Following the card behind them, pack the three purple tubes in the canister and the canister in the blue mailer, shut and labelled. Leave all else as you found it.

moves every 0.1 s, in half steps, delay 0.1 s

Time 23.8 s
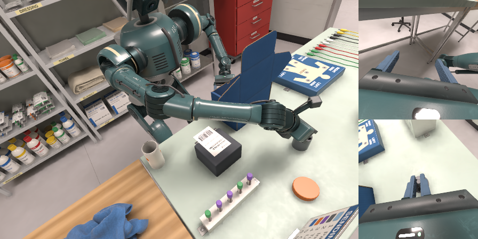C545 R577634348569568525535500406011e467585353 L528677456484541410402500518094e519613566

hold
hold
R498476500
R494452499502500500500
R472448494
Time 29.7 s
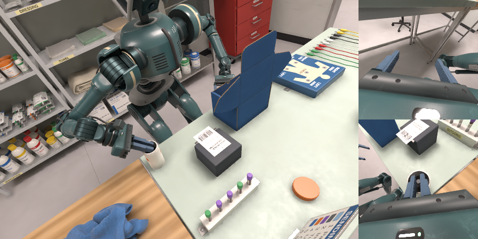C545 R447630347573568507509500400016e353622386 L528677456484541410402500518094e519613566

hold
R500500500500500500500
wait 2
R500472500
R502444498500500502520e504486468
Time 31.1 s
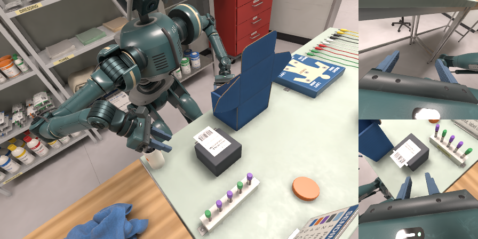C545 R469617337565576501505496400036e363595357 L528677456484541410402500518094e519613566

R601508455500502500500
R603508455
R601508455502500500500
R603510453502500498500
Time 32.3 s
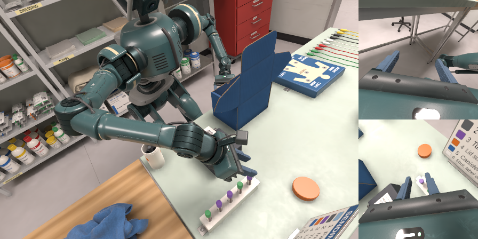C545 R522622314566574506509500400036e416571336 L528677457484541410402500518094e519613566

R498502498
hold
R502516498500500500494
R510540497
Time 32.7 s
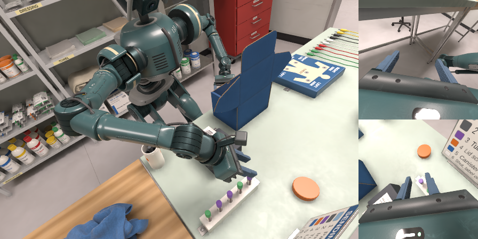C545 R522622314567574506509500400035e415571336 L528677457484541410402500518094e519613566

R513554496
R508546497
R504528499
hold
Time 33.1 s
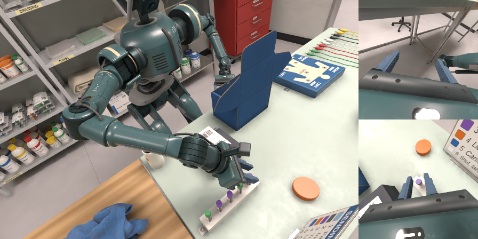C545 R524632313567574506509500400030e418575335 L528677456484541410402500518094e519613566

R500502500
R500500500500500500482
hold
hold
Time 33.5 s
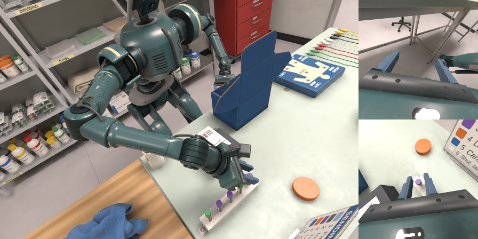C545 R524633313567574506509500400020e419576335 L528677457484541410402500518094e519613566

hold
hold
hold
R500472500
R500444502
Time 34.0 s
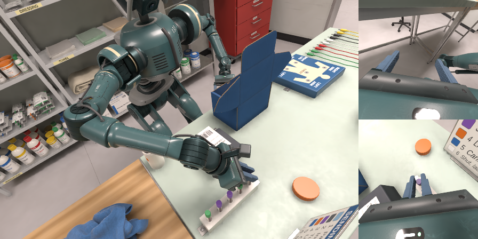C545 R524633313567574506509500400015e419576335 L528677457484541410402500518094e519613566

R498428502
R496430503
R482436514502498496500e475474505
R464444526503498492500
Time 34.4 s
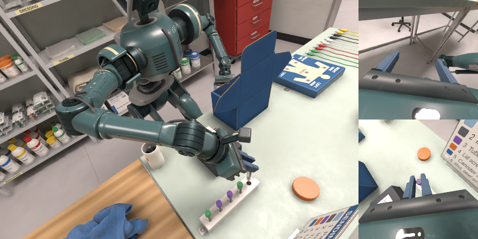C545 R524618314567574506509500400015e417571336 L528677457484541410402500518094e519613566

R437456534503498492500
R418464538
R405472534
R399480529498498500500
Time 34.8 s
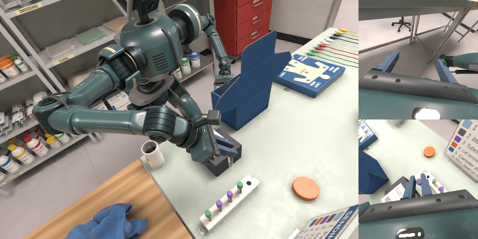C545 R509608321570571508510501401015e401569338 L528677456484541410402500518094e519613566

R396486523498498502500
R395488519
R393488516499500504500
R393488516498500504500
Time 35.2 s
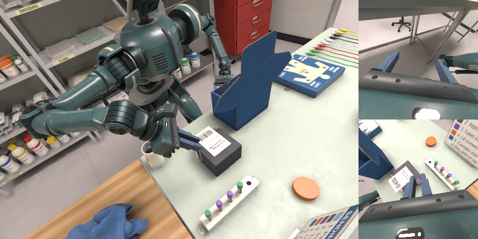C545 R487605326570571507510500401015e381577344 L528677457484541410402500518094e519613566

R395488517498500504500
R397488519499500504500
R394490523499500504500e447568554
R394494527499500504500e457572555
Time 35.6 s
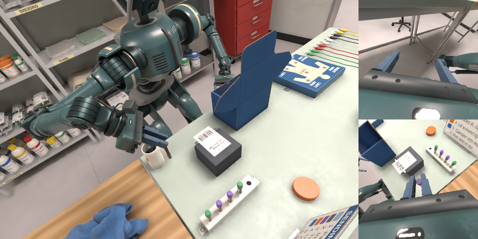C545 R462602331568573506510498400015e363593357 L528677457484541410402500518094e519613566

R397500529e462570558
R401506530501500504500e466564560
R414518527e474556557
R435524520504500502500e482544548
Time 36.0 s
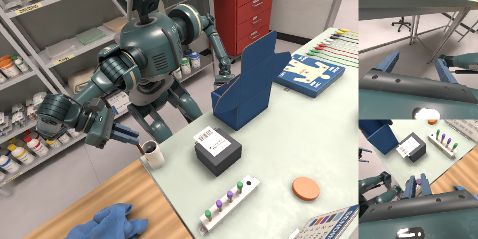C545 R443603336567574505509499400015e357604367 L528677457484541410402500518094e519613566

R464518510
R488506502
R498500500
hold
R503500504
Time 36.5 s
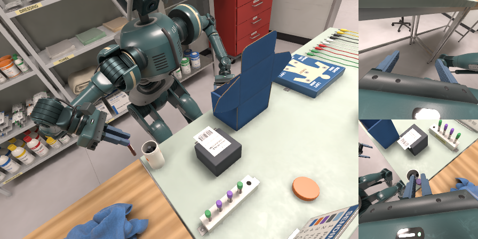C545 R437605338567574506509500400015e354610373 L528677456484541410402500518094e519613566

R519502525
R533508545
R531518542
R522528529e498512512
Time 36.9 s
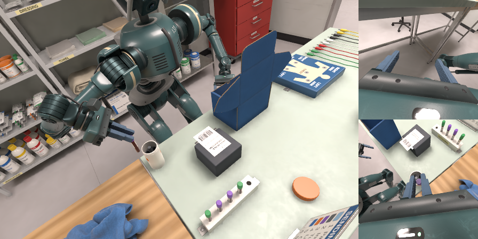C545 R440606343567574506509500400015e354610374 L528677457484541410402500518094e520613566

R512540516e497520520
R503546504
R500544500
R500540500
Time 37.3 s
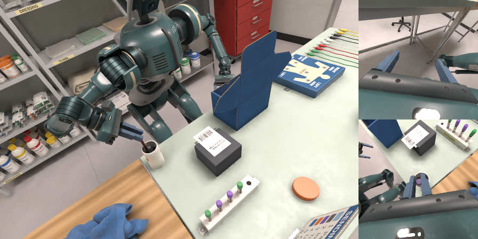C545 R443614347567574506509500400015e353613378 L528677457484541410402500518094e519613566

R500546500e495516524
R498548500e497518526
R498532500
R500512500
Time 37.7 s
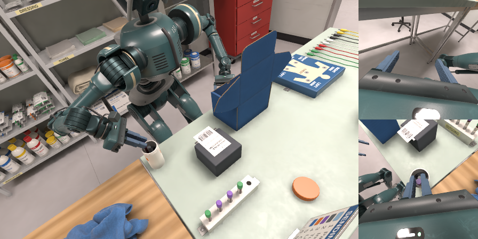C545 R443624347567574507509500400015e352616383 L528677457484541410402500518094e519613566

hold
hold
R500498500500500500511
hold
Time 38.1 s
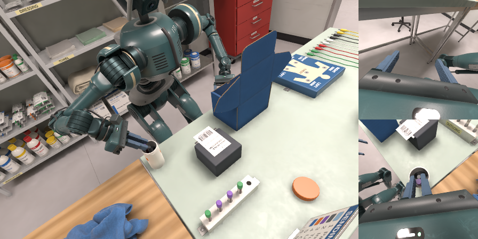C545 R443625347567574506509500400019e352616384 L528677457484541410402500518094e519613566

R500500500
hold
hold
hold
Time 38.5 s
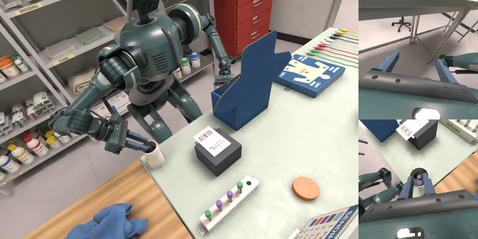C545 R443625347567574506509500400026e352616384 L528677457484541410402500518094e519613566

R502474496500500502510
R509450493
R529454480500502502500e516466442
R549472464499502504500e521456428
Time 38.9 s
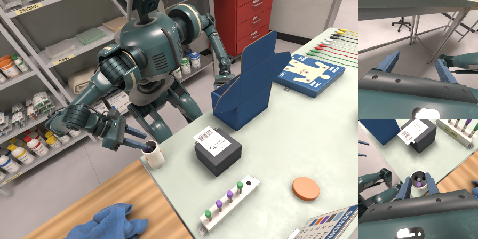C545 R445619346566575506509500400036e352613380 L528677457484541410402500518094e519613566

R569488448499502504500e531438417
R584500440500502502500e541426417
R591508437e551420420
R593510435498502500500
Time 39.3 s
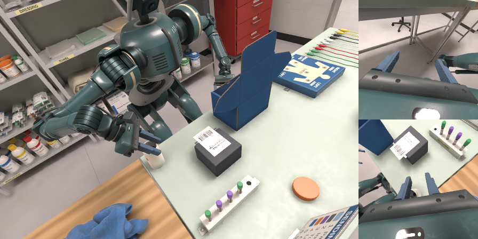C545 R461617335564577505508500400036e359601363 L528677457484541410402500518094e520613566

R591510435498504500500
R591510435
R593510433
R591512433500500498500
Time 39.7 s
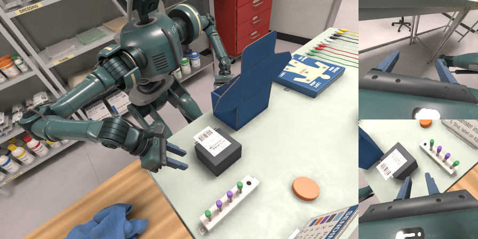C545 R480619321564577504507500400036e373583348 L528677457484541410402500518094e519613566

R591512433501500496500
R587512433499498494500
R576510441499496494500
R562508454
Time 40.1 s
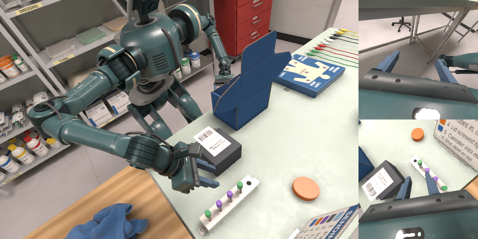C545 R501622306566575506509500400036e399573338 L528677456484541410402500518094e519613566

R536506474501500496500
R511502491
hold
hold
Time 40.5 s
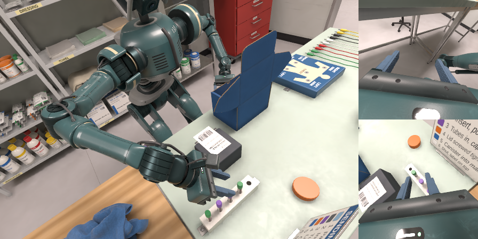C545 R506622303567574506509500400036e405573337 L528677457484541410402500518094e519613566

R506528497500500500494
R513552496
R510554497
R504538499
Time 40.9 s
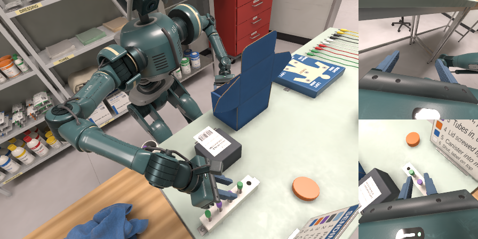C545 R508629302567574506509500400030e406575336 L528677456484541410402500518094e519613566

R500520498
hold
R500500500
R500500500500500500482
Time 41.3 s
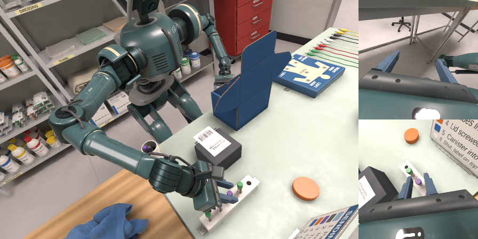C545 R508633302567574506509500400030e408577336 L528677457484541410402500518094e519613566

R500500500
hold
hold
hold
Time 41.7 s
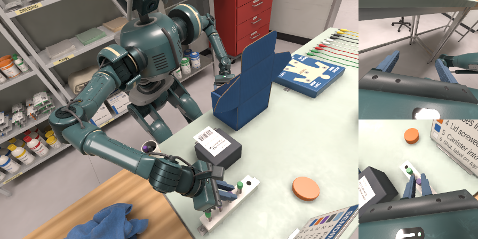C545 R508633302567574506509500400015e408577336 L528677457484541410402500518094e519613566

hold
R500472500
R500444500e498472504
R498432502
R496436503
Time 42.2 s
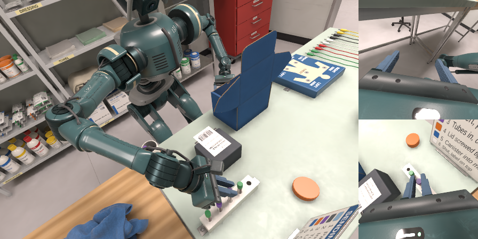C545 R508624302567574506509500400015e407573336 L528677457484541410402500518094e519613566

R482450514502498496500
R464462528503496492500
R442468543503496492500
R427470553503498494500
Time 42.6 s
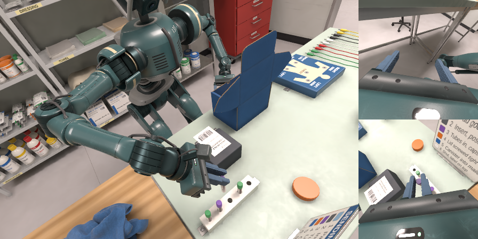C545 R502615306569572508510501401015e401572338 L528677456484541410402500518094e519613566

R416470558
R412472555500500498500
R411474551
R407474546498502500500
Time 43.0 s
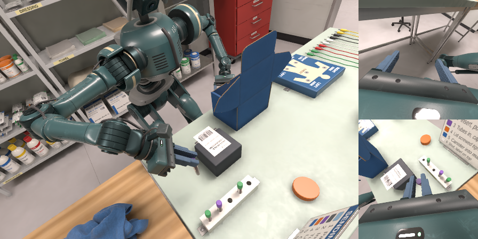C545 R484609318571570508510501401015e380578344 L528677457484541410402500518094e519613566

R404476538498502504500
R401480534495502505500
R399486531497502506500e451566552
R397492531497502506500e457568555
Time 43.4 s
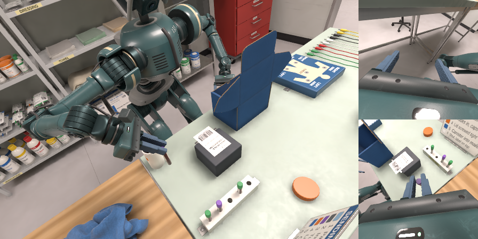C545 R461603327570571504508498400015e362594358 L528677457484541410402500518094e519613566

R400500537499500506500e465564556
R404508544501498508500e468560558
R418510542503498504500e477552553
R437512536504498502500e482542548
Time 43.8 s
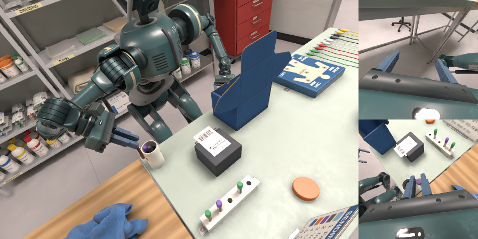C545 R443604334567574504508498400015e357604367 L528677457484541410402500518094e520613566

R465510522
R489504507502498502500
hold
hold
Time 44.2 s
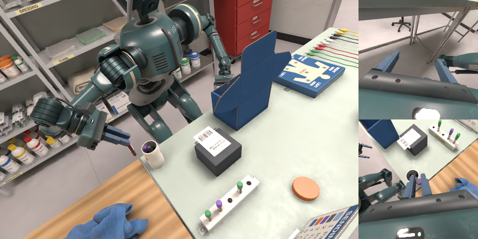C545 R437605338567574506509500400015e354610374 L528677457484541410402500518094e519613566

R525502511
R550504523
R555508525
R546514520
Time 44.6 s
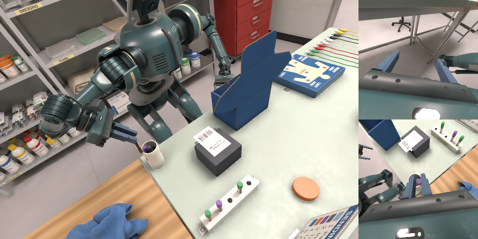C545 R443606341566574506509500400015e354608372 L528677457484541410402500518094e519613566

R529528512e502504498
R513540506
R504540501
R500536500
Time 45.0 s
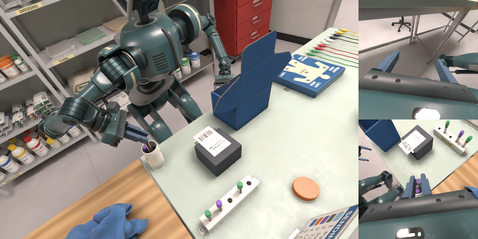C545 R449613343566574506509500400015e355607371 L528677456484541410402500518094e519613566

R500534500
R500536500
R498540500e496514518
R498542500e496516518
